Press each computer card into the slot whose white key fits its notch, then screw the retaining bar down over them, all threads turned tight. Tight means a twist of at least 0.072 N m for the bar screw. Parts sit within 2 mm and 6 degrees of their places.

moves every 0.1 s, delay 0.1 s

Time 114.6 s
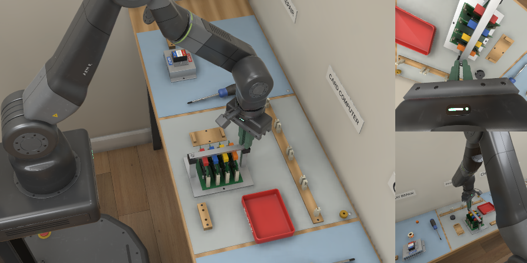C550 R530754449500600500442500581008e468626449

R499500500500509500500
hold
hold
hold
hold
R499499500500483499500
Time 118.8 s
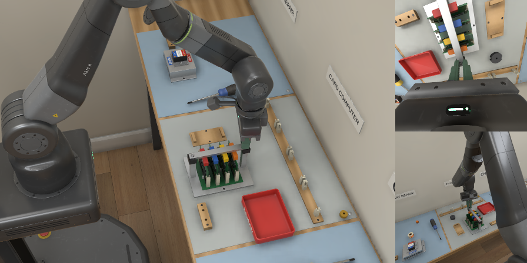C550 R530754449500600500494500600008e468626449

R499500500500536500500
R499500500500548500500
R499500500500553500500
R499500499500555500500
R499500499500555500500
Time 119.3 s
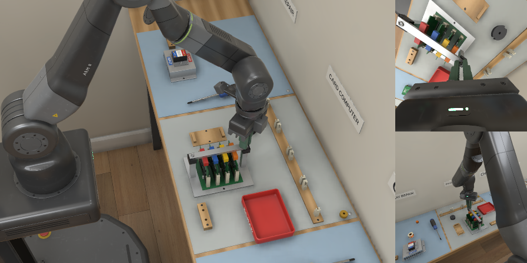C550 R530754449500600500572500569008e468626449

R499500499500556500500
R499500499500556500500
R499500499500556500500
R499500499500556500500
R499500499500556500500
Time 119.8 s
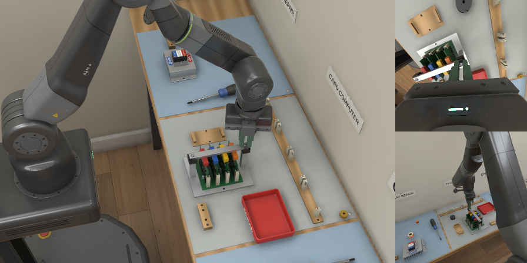C550 R530754449500600500596500473008e468626449

R498500499500556500500
R498500499500556500500
R498500499500556501500
R498500499500556501500
R498500499500556501500
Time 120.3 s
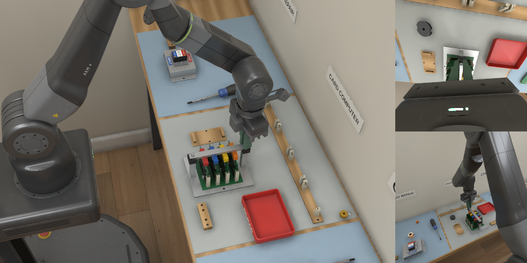C550 R530754449500600500525500403008e468626449

R498500500500556500500
R498500500500556500500
R498500500500556500500
R498500500500556500500
R498500500501556500500
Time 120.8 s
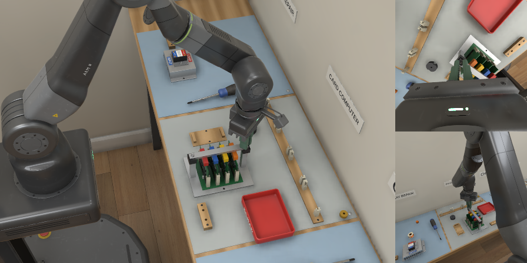C550 R530754449501600499428500430008e468626449

R498500500501556500500
R498500500501556500500
R498500500500555500500
R498500500500555500500
R499500500500556500500
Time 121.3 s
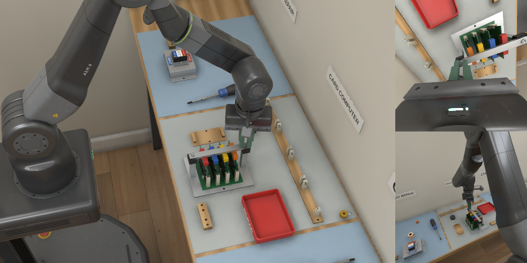C550 R530754449501600500404501526008e468626449

R499500500501556500500
R499500500501553500510
R499500500500539500506
R499500500500522500500
R499500500500509500500
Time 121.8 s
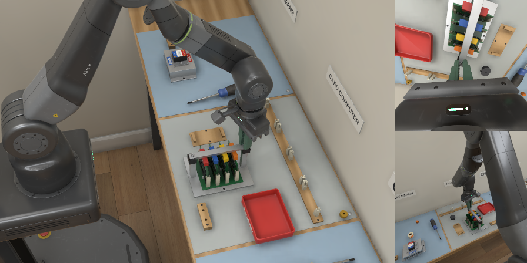C550 R530754449500600500451500587013e468626449

hold
hold
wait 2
R499499500500482500500
R499499500500464500500
R499499500500452500500
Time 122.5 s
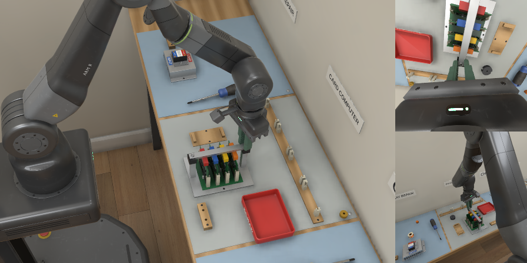C550 R530754449500600500438500578014e468626449

R499499500500447500500
R499499500500445500500
R499499500500444500500
R500499500500444500500
R500500500500444500500
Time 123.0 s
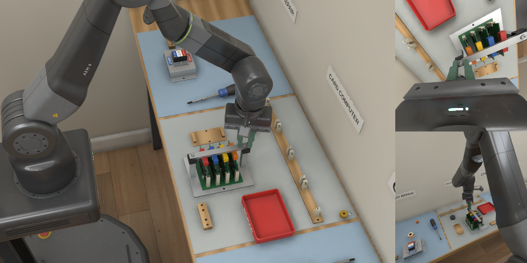C550 R530754449500600500400500490014e468626449

R499500499500444500500
R499499499500444500500
R499499500500444500500
R499499500500444500500
R499500500500444500500
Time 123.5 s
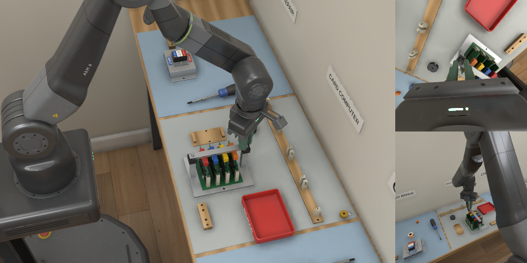C550 R530754449500600500459500409014e468626449

R499499500500444500500
R499499500500444500500
R499499500500444500500
R499500499500444500500
R499500499500444500500
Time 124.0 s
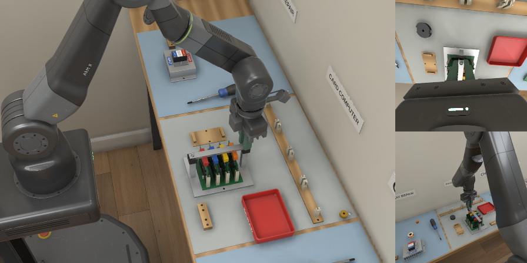C550 R530754449500600500558500419014e468626449

R499499500500444500500
R499499500500444499500
R499499500500445499500
R499499500499445500500
R500499500499444500500
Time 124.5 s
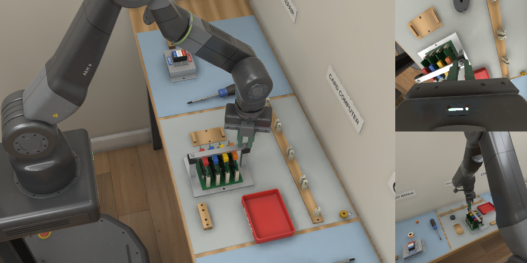C550 R530754449500600500600500509014e468626449

R500500500500444500500
R499499499500444500500
R499499500500444500500
R499499500500444500500
R499500500500447500486
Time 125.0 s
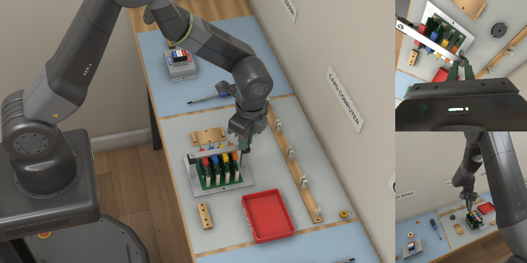C550 R530754449500600500542500591014e468626449

R499499500500462500500
R499499500500478500500
hold
R499499500501498500500
hold
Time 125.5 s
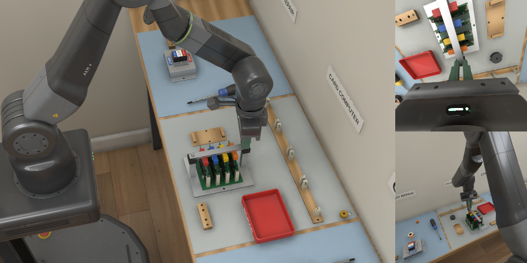C550 R530754449500600500494500600008e468626449

R499499500500500500500
hold
hold
R499499500500518500500
R499499500500536500500
R499499500500548500500
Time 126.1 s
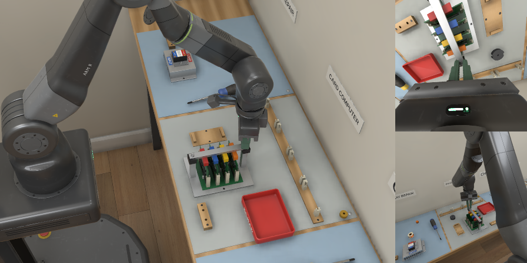C550 R530754449500600500520500598008e468626449

R499499500500553500500
R499499500500555500500
R499499500500556500500
R499499499500556500500
R499499499500556500500
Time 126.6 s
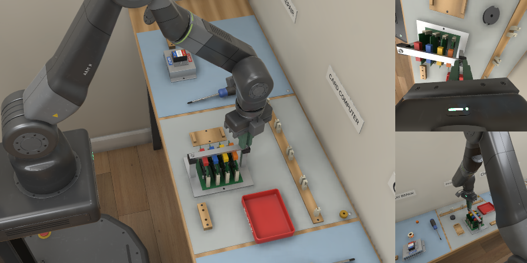C550 R530754449500600500594500534008e468626449

R499499499500556500500
R499499499500556500500
R499499499500556500500
R498499499500556500500
R498499499500556500500
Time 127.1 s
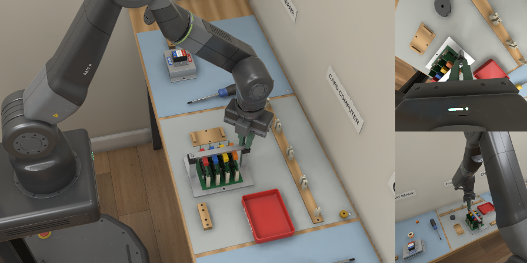C550 R530754449500600500577500436008e468626449

R498499499500556500500
R498499499500556501500
R498499500500556501500
R498499500500556500500
R498499500500556500500
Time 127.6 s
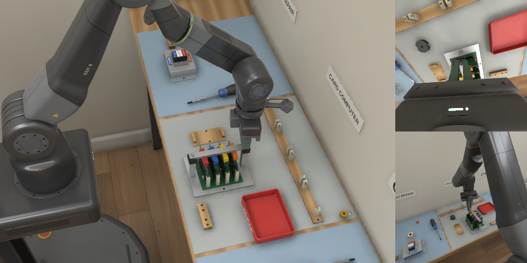C550 R530754449501600500483500401008e468626449

R498499500500556500500
R498499500500555501500
R498499500501555500500
R498499500500556500500
R498499500500556500500
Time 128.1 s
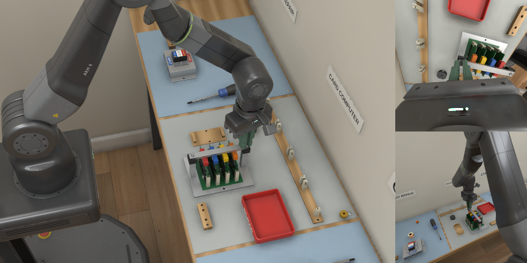C550 R530754449500600500406500465008e468626449

R498499500500556500500
R498499500501556500500
R499499500501556500500
R499499500500556500500
R499499500500553500510
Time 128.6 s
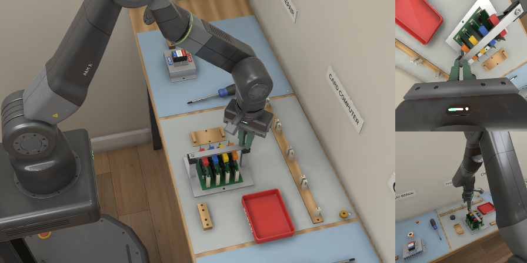C550 R530754449500600500423500564008e468626449

R499499500500538500506
R499499500500522500500
R499499500500509500500
hold
R499500500500500500500
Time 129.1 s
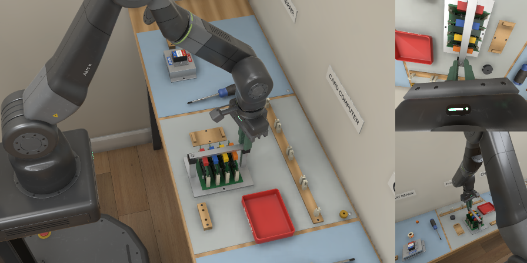C550 R530754449500600500453500588014e468626449

hold
hold
R499499500
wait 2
R499499500500482500500
R499499500500464500500
R499499500500453500500
R499499499500447500500
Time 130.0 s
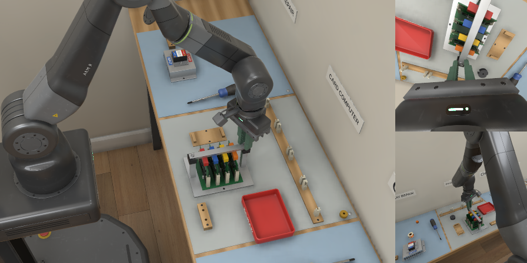C550 R530754449500600500426500567014e468626449

R499500499500444500500
R500500500500444500500
R500499500500444500500
R499499500500444500500
R499499500500444500500
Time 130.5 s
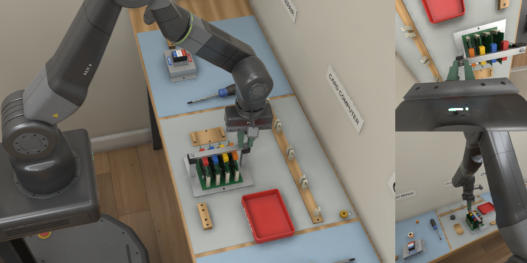C550 R530754449500600500405500470014e468626449

R499499500500444500500
R499499500500445500500
R499499499500445500500
R499500499500444500500
R499500500500444500500
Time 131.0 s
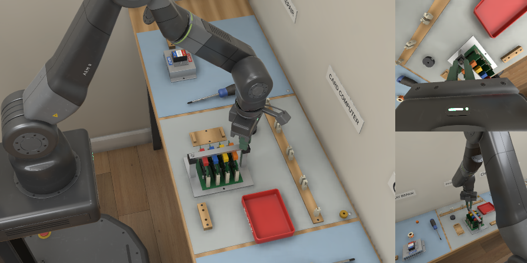C550 R530754449500600500478500403014e468626449

R499499500500444500500
R499499500500444500500
R499499500500444500500
R499499500499444500500
R499499500500444500500
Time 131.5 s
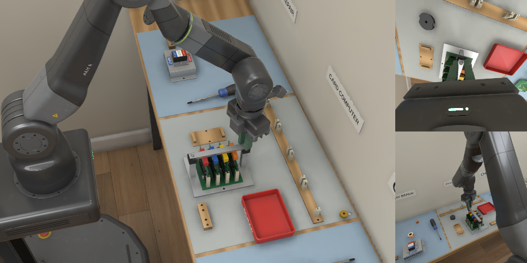C550 R530754449500600500573500432014e468626449

R499500500500444500500
R500500499500444500500
R499499500500444500500
R499499500500444500500
R499499500500444499500
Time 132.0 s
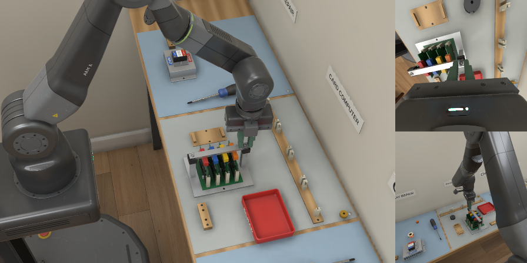C550 R530754449500600500596500529014e468626449

R499499500500444499500
R499499500500444500500
R499500500500444500500
R499500499500447500486
R499499499500462500500
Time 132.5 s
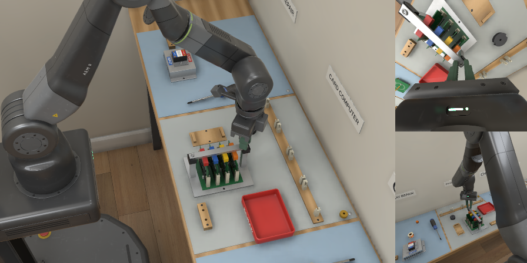C550 R530754449500600500523500597014e468626449

R499499500500479500500
R499499500500491500500
hold
hold
hold
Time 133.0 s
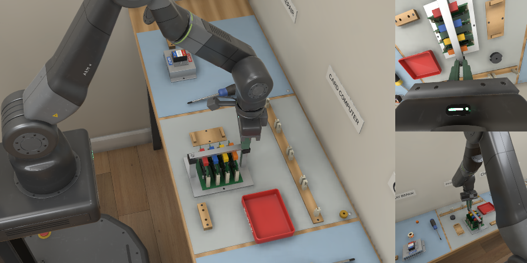C550 R530754449500600500494500600007e468626449

hold
R499499500500518500500
R499499500500536500500
R499499500500547500500
R499499500500553500500
R499499500500556500500
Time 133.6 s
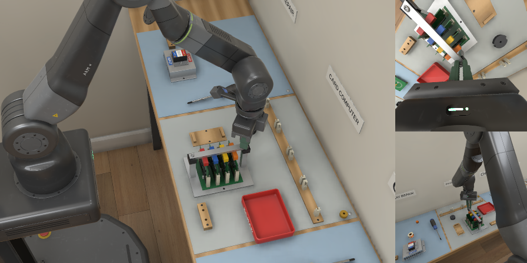C550 R530754449500600500556500583007e468626449

R499499499500556500500
R499499499500556500500
R499499499500556500500
R499499499500556500500
R499499499500556500500
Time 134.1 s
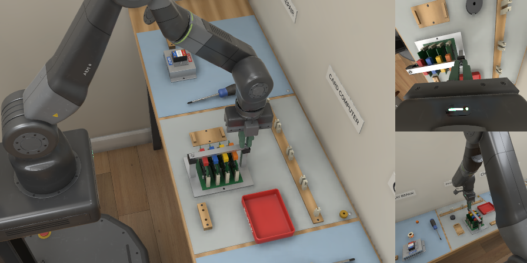C550 R530754449500600500600500493007e468626449

R499499499500556500500
R498499499500556500500
R498499499500556500500
R498499499500555500500
R498499499500555500500
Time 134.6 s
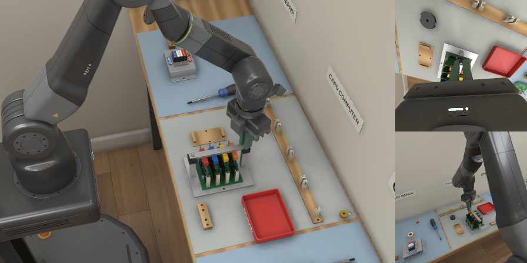C550 R530754449501600500544500410007e468626449

R498499499500556501500
R498499500500556501500
R498499500500556500500
R498499500500556500500
R498499500500556500500
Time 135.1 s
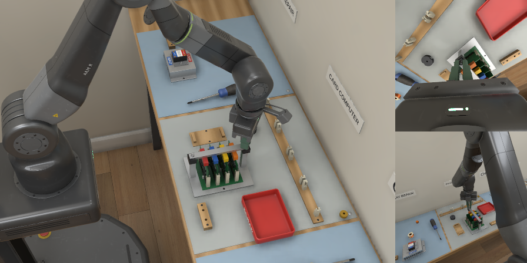C550 R530754449500600500445500417007e468626449

R498499500501556500500
R498499500501556500500
R498499500500556500500
R498499500500556500500
R498499500500556500500
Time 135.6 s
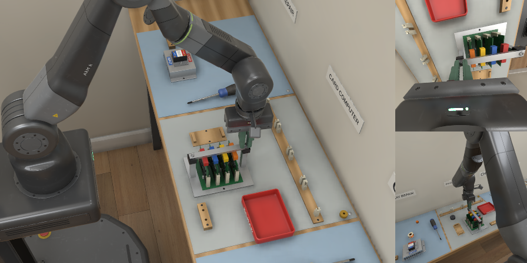C550 R530754449500600500400500506007e468626449

R499499500500556500500
R499499500500556500500
R499499500500553500510
R499499500500538500507
R499499500500521500500
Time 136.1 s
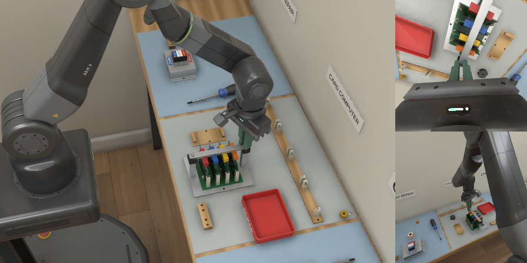C550 R530754449500600500446500584007e468626449

R499499500500509500500
hold
hold
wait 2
R499500500500483499500
R499500500500464499500
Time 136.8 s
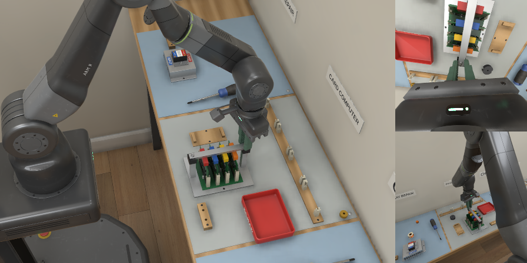C550 R530754449500600500450500587014e468626449

R499499500500452500500
R499499500500447501500
R499499500500445500500
R499499500500444500500
R499499499500444500500
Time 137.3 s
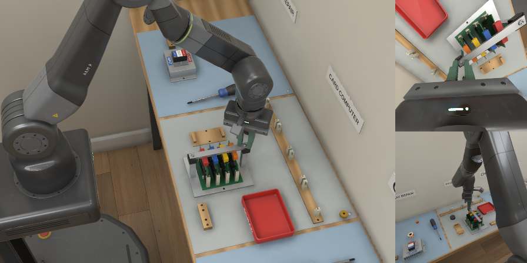C550 R530754449500600500401500512014e468626449

R500499499500444500500
R499499500500444500500
R499499500500444500500
R499500500500444500500
R499500500500444500500
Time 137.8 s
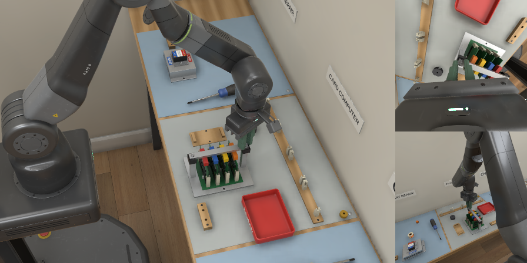C550 R530754449500600500440500420014e468626449

R499499500500444500500
R499499500500444500500
R499499500500444500500
R499500500499444500500
R500500499499444500500
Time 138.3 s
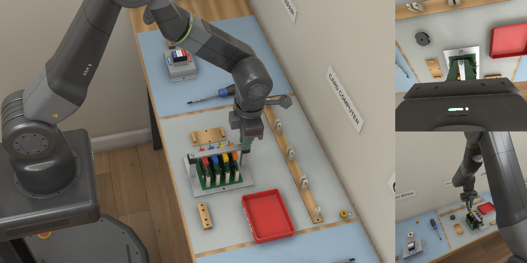C550 R530754449500600500540500408014e468626449

R499500500500444500500
R499499500500445500500
R499499500500445500500
R499499499500444500500
R499500499500444500500
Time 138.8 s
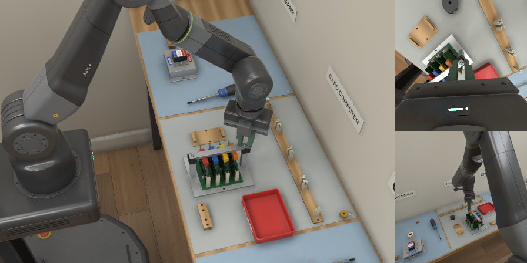C550 R530754449500600500599500488014e468626449

R499500500500444500500
R499500500500444500500
R499500500500444500500
R499500500500444500500
R499500500500444500500
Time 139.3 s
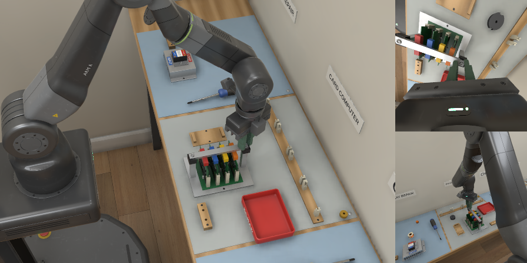C550 R530754449500600500560500580014e469626449

R499500500500447500486
R499500500500462500500
R499500500500479500500
R499500500500491500500
hold
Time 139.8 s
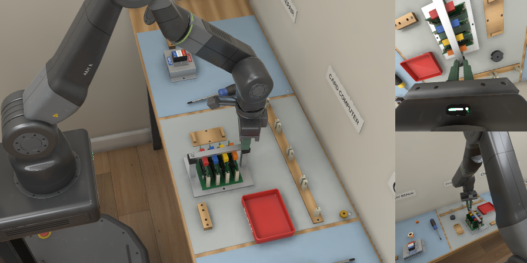C550 R530754449500600500495500600008e469626449

hold
hold
hold
R499500500501517500500
R499500500501535500500
R499500500500547500500
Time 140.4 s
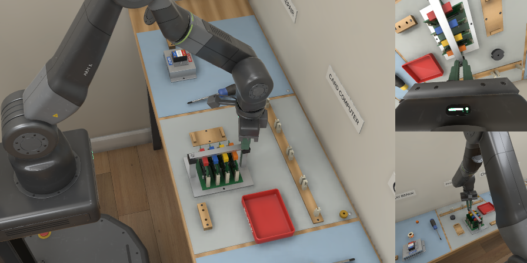C550 R530754449500600500520500598008e469626449

R499500500500553500500
R499500500500555500500
R499500500500556500500
R499500500500556500500
R499500500500556500500
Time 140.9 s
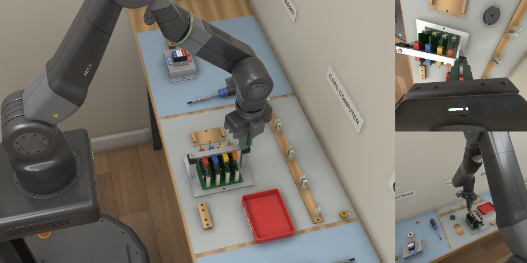C550 R530754449500600500594500535008e469626449

R499500500500556500500
R499500500500556500500
R499500500500556500500
R499500500500556500500
R498500500500556500500
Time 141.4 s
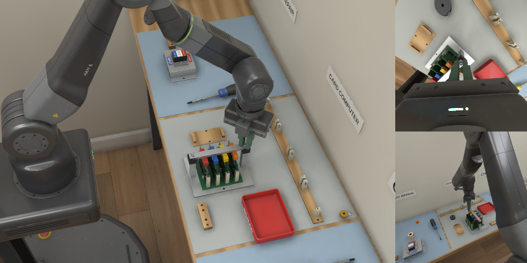C550 R530754449500600500577500437008e469626449

R498500500500556500500
R498500500500556500500
R498500500500556500500
R498500500500556500500
R499500500500556500500
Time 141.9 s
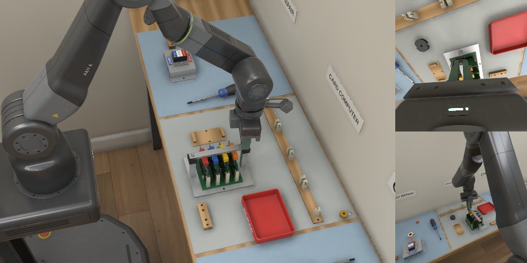C550 R530754449500600500485500401008e468626449

R500500500500556500500
R500500500500557500500
R499500499500557499500
R499500499500556499500
R499500499500556500500
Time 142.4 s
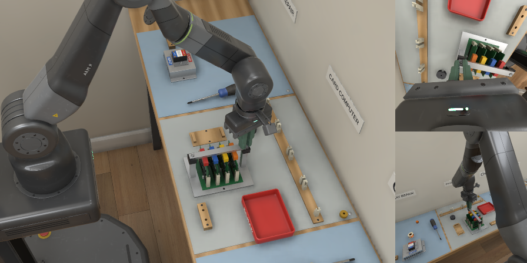C550 R530754449500600500407500464008e468626449

R499500499500556500500
R499499500500556500500
R499499500500557500500
R499499500500557500500
R499499500500553499510
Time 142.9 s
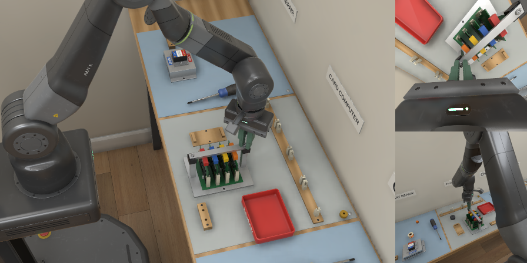C550 R530754449500600500422500563008e469626449

R499499500500538499507
R499499500500522500500
R499499500500510500500
hold
hold
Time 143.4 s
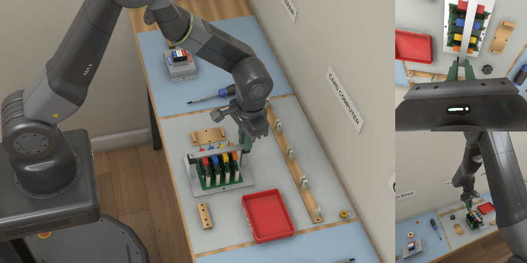C550 R530754449500600500452500588015e468626449

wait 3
R498489499
R497479499
R493472498500498500500
R487471497500496500540
R476469494500491500540
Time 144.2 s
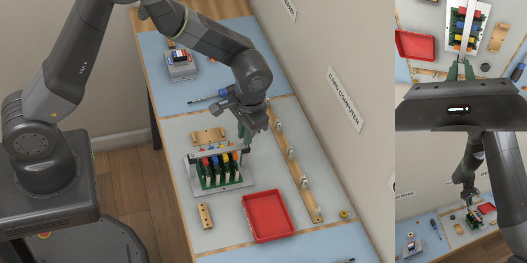C550 R528745448500600500450500587015e461621447

R467469492500487500540
R470474493500489500540
R478482495500492501528
R489491497
hold
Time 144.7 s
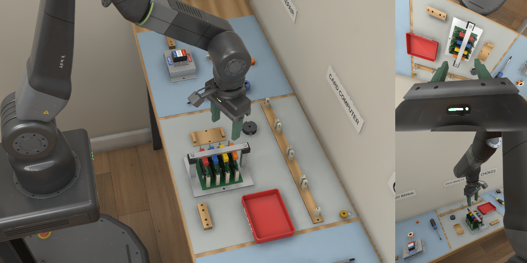C550 R515733445500600500436500577064e445612442

R499500499500500500500
hold
R499499500
hold
hold
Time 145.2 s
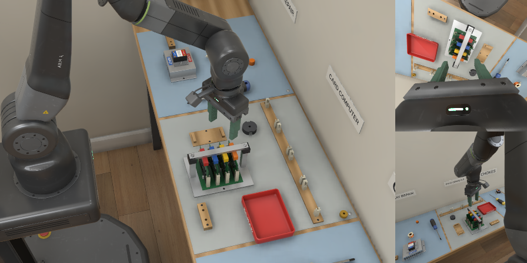C550 R515732445500600500436500577064e445612442

hold
hold
hold
hold
hold
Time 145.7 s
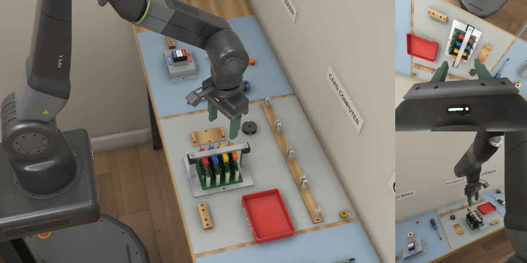C550 R515732445500600500436500577064e445612442

done
